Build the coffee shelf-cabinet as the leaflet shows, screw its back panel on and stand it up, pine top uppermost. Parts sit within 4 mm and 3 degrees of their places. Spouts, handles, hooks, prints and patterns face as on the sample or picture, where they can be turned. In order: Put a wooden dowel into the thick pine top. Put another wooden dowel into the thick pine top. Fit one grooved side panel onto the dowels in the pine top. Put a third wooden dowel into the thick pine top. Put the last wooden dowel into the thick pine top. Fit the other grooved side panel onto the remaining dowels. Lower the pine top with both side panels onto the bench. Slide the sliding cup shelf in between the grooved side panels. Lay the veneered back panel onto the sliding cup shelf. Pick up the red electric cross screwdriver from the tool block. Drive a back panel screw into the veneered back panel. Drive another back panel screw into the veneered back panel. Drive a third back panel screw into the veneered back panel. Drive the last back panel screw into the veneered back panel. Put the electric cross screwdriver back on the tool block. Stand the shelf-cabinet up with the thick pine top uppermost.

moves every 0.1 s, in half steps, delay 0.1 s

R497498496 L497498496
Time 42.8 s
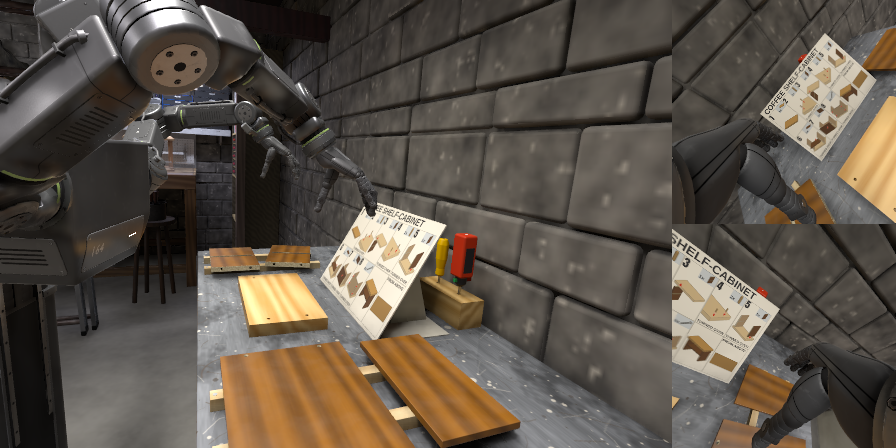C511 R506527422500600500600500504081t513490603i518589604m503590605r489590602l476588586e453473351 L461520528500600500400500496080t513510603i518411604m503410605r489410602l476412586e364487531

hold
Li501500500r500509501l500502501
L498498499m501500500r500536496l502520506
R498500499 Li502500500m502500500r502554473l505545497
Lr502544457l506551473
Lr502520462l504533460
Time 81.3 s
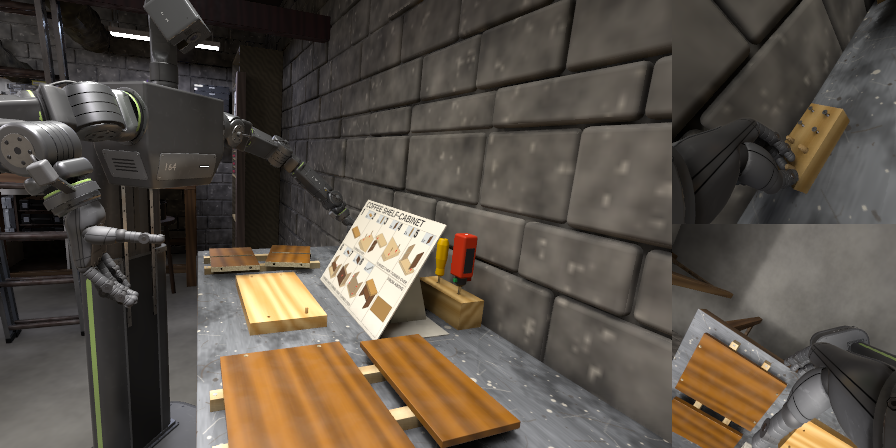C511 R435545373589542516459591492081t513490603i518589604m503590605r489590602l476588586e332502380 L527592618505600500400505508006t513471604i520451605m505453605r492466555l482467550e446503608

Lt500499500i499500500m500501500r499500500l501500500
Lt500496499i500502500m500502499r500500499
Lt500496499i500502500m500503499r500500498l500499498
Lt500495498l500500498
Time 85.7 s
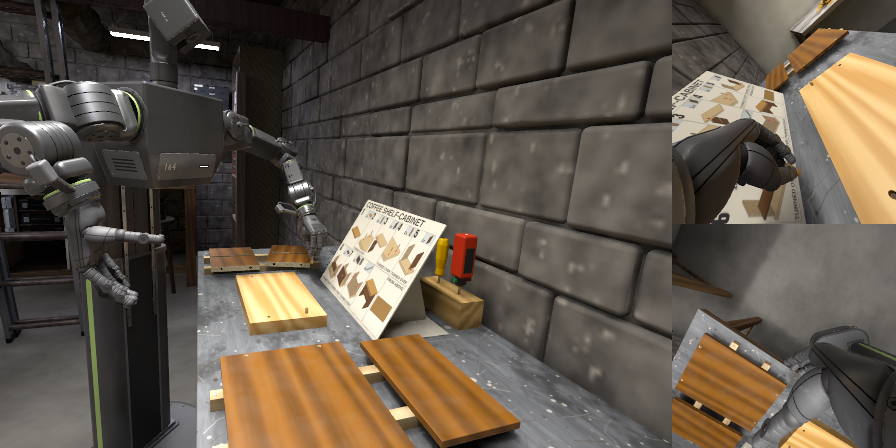C511 R435545373589542516459591492081t513490603i518589604m503590605r489590602l476588586e332502380 L487577516503600496446505584001t513467604i519454605m505454605r492465551l482467546e452507604

L461508371498518499500
L461510371498518499500t499497499m500502499
L461512371498516499500
L462512374500514500500
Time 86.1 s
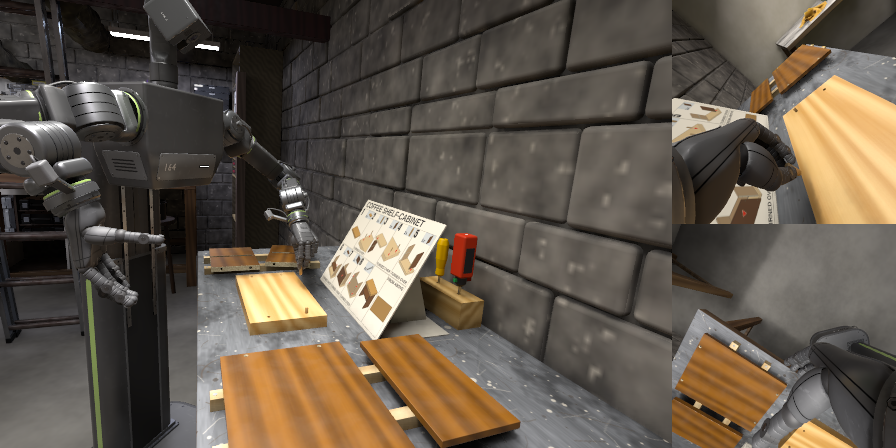C511 R435545373589542516459591492081t513490603i518589604m503590605r489590602l476588586e332502380 L480579493502600496455505589001t513468604i519454605m505454605r492466550l482467545e456529590

L460512373500514500500
L462512374500514500500
L462512374498514499500e516550380
L463512381498514499500
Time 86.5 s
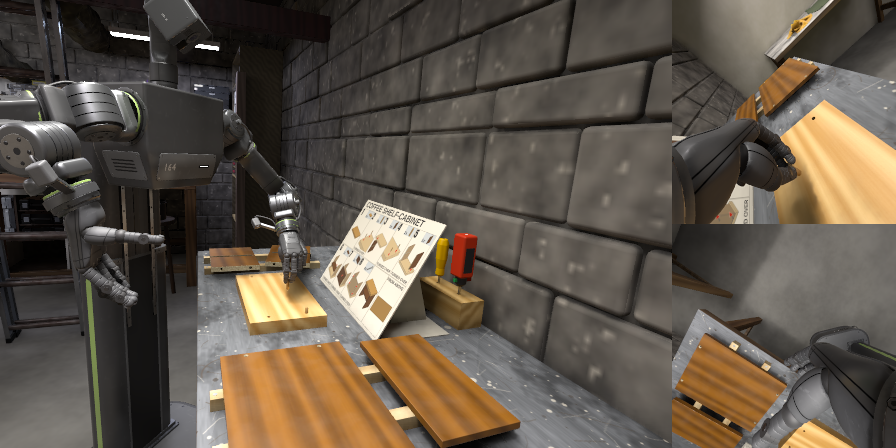C511 R435545372589542516459591492081t513490603i518589604m503590605r489590602l476588586e332502380 L474582471502600496463504593001t513468604i519454605m505454605r492466550l482467545e460544569

L466512392498512499500
L473510414498510499500
L481506438
L488504467
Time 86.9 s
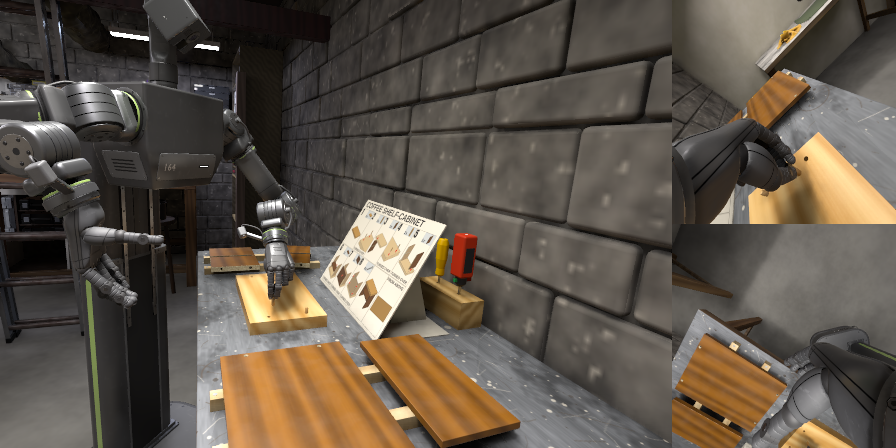C511 R435546372589542517459591492081t513490603i518589604m503590605r489590602l476588586e332502380 L468584451502600496470505595001t513468604i519454605m505454605r492466550l482467545e461549550

hold
hold
hold
hold
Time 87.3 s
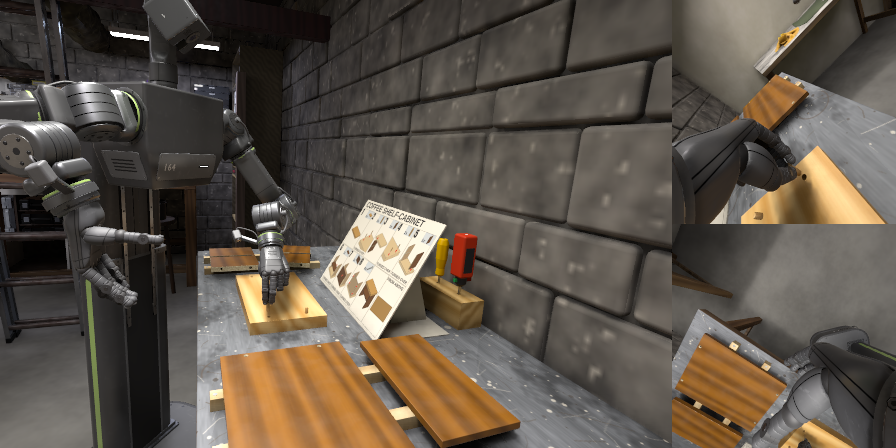C511 R434545372589542517459591492081t513490603i518589604m503590605r489590602l476588586e332502380 L467584447502600495471505596001t513468604i519454605m505454605r492466550l482467545e461550546

L500498504500502500500
hold
L501500507
L500500504
hold
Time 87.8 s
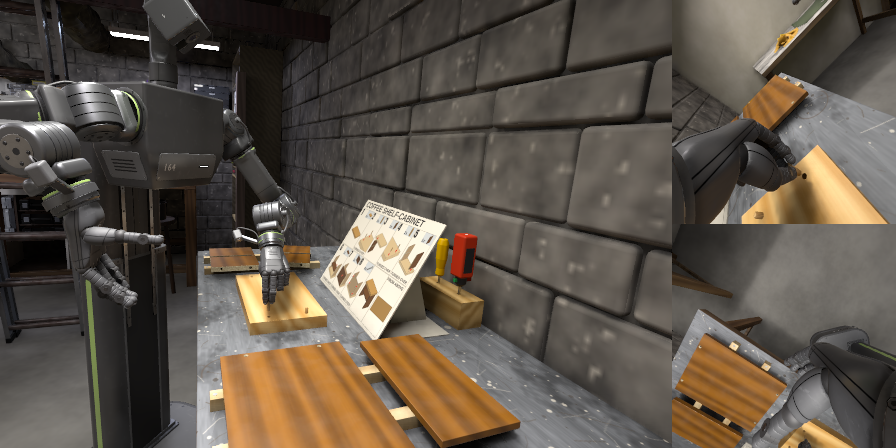C511 R434545372589542517459591492081t513490603i518589604m503590605r489590602l476588586e332502380 L467584447502600495472505596001t513468604i519454605m505454605r492466550l482467545e461550546

hold
L501506503
L501512503
L501514503
L499512502
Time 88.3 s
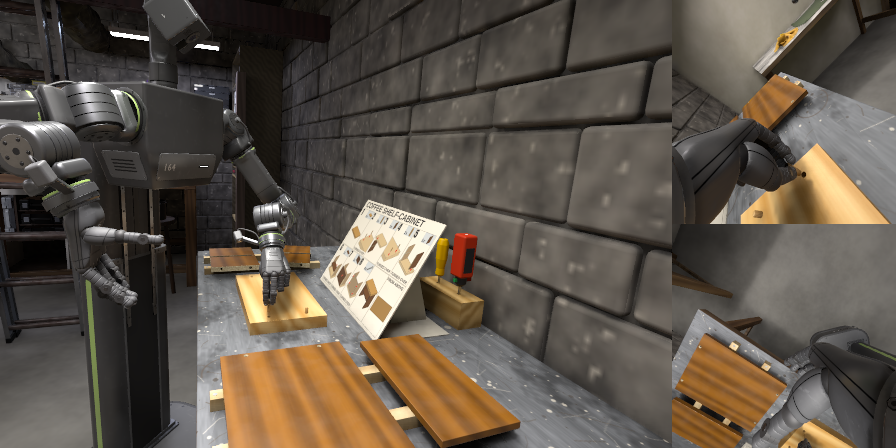C511 R434545372589542517459591492081t513490603i518589604m503590605r489590602l476588586e332502380 L467585447502600495472505596001t513468604i519454605m505454605r492466550l482467545e461550547

L499508502
hold
hold
hold
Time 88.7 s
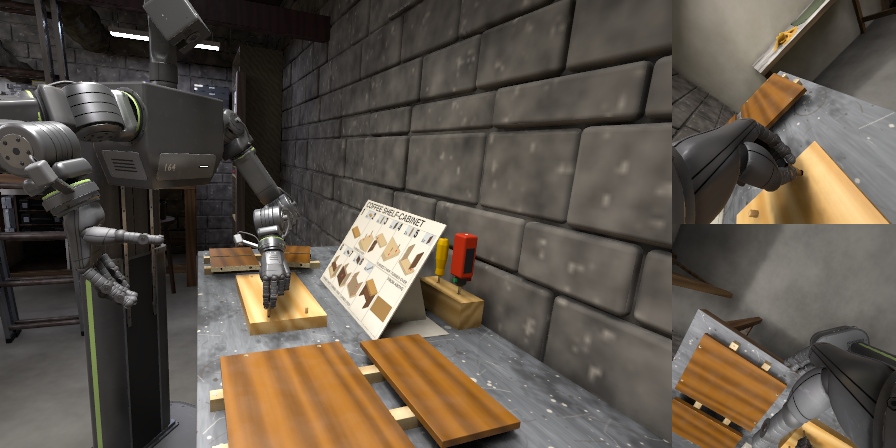C511 R434545372589542517459591492081t513490603i518589604m503590605r489590602l476588586e332502380 L467587447502600495472505596001t513468604i519454605m505454605r492466550l482467545e460551547

L498502504
hold
L498506504
L501506503
L501508503
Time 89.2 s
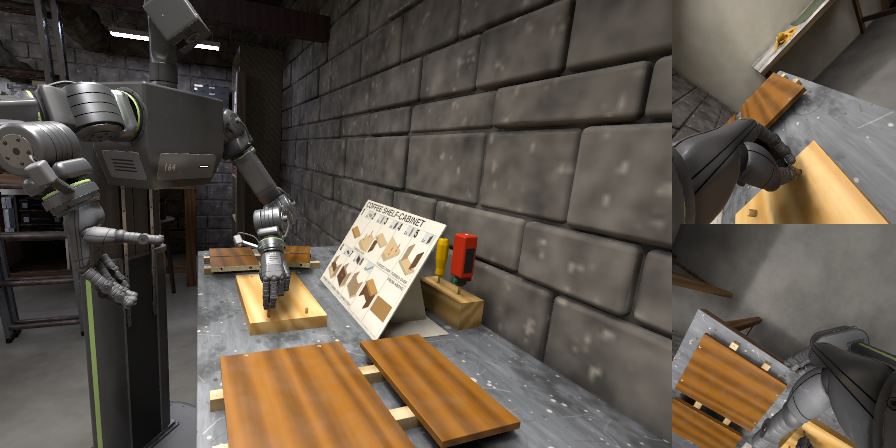C511 R434545372589542517459591492081t513490603i518589604m503590605r489590602l476588586e332502380 L467588447502600495472505596001t513468604i519454605m505454605r492466550l482467545e460551547

L499508502
L499510502
L499510502
Lt500497499i500502499m500503499
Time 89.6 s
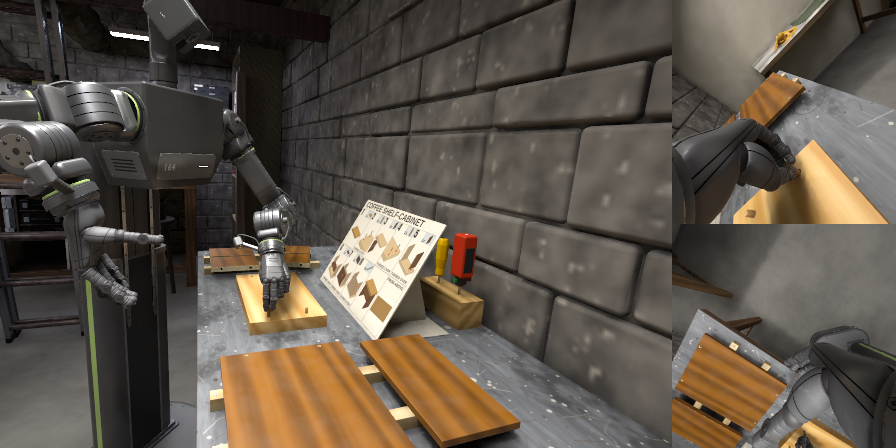C511 R434545372589542517459591492081t513490603i518589604m503590605r489590602l476588586e332502380 L467589447502600495472505596001t512467604i519454605m505454605r492466550l482467545e460551547

Li500503499l500499500
L498504504t500497499r499499499l500499499
Lt501495498
Lr500499499
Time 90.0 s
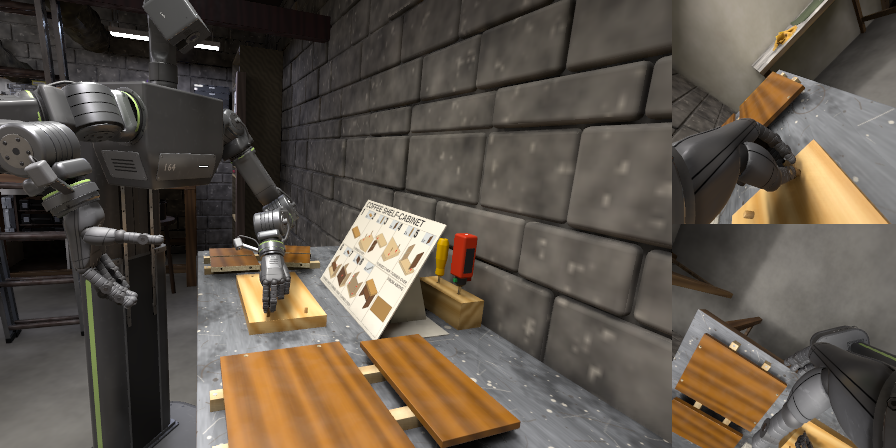C511 R434545372589542517459591492081t513490603i518589604m503590605r489590602l476588586e332502380 L467590447502600495472505596000t512466604i520454605m505454605r492465550l482466545e460551547

Ll500500499
Lm500504498r500500499
hold
Li499503499
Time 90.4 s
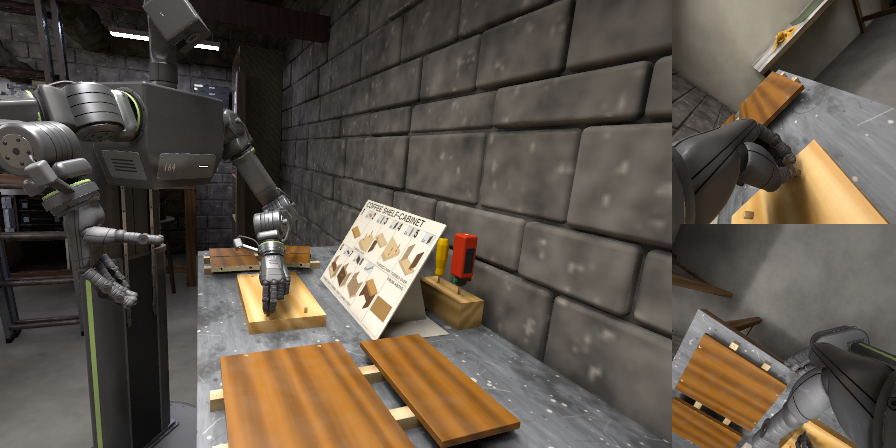C511 R434545372589542517459591492081t513490603i518589604m503590605r489590602l476588586e332502380 L467590447502600495472505596000t513465603i520453605m505454605r492464549l482466544e459551547

Lt501500500i499500499m500500499r500500501l501500501
Lt500507501i500494500m500494500r500500503l500500501
Lt500512501i501491500m500490500r500501503l500501505
Lt499512501i500492500m500490500r500503504l500500503
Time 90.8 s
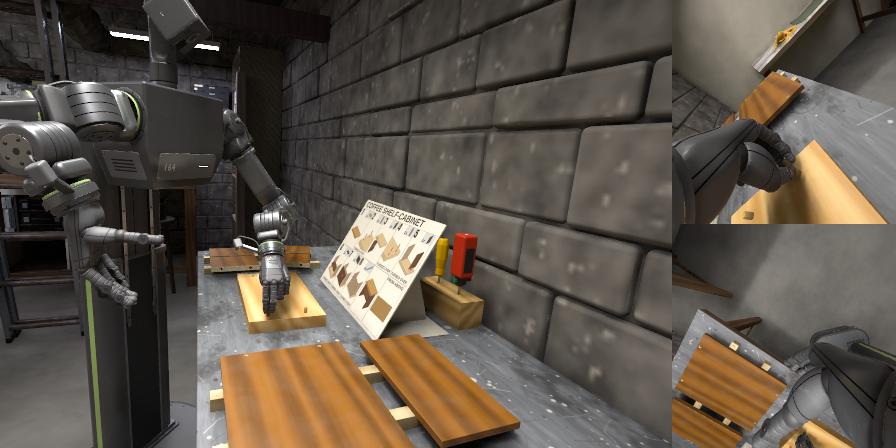C511 R434545372589542517459591492081t513490603i518589604m503590605r489590602l476588586e332502380 L467590447502600495472505596002t513467603i520451605m505453605r492465550l482466545e459551547

Lt500507500r500502503l500500503
Lt500503500
Lr500500501l500500501
Lr500500501
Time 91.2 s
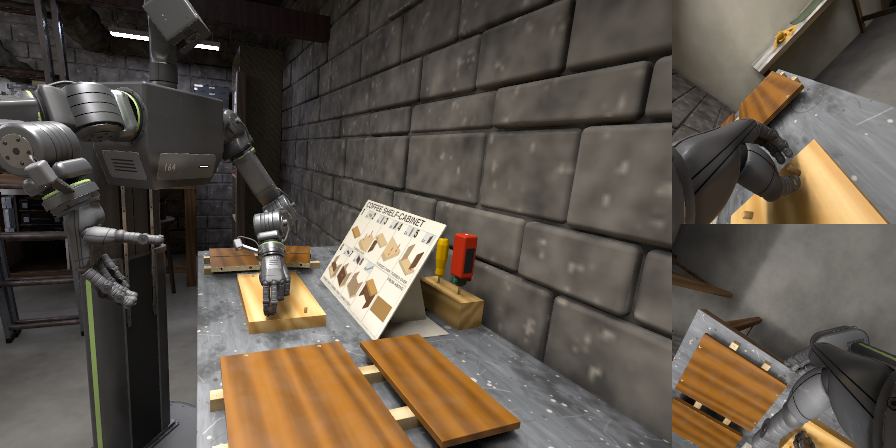C511 R434545372589542517459591492081t513490603i518589604m503590605r489590602l476588586e332502380 L467590447502600495472505596023t513479604i520443605m505443605r492467554l482466549e459551547

hold
L501496503t500499500r500499501l501501501
L499486502r500499501
L499476502
L498468504
L500466504
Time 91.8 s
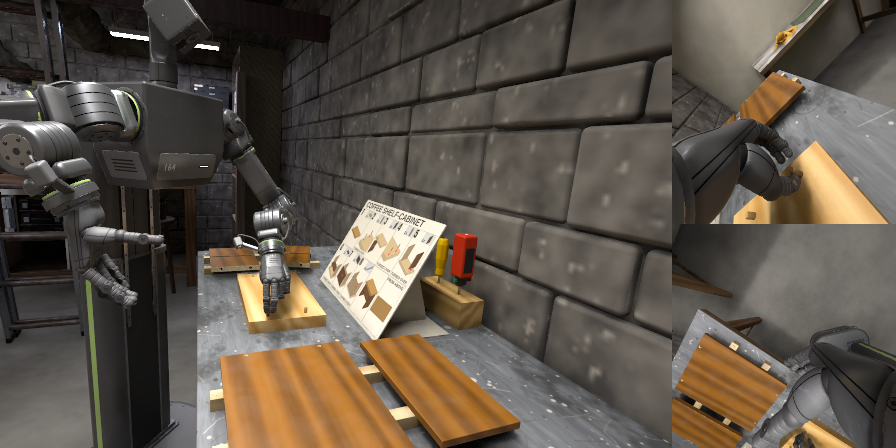C511 R435545372589542517459591492081t513490603i518589604m503590605r489590602l476588586e332502380 L467588447502600495472505596022t513478604i520443605m505443605r492466555l482467550e460551547

L501474512
L501486521
L500496527
L500502527
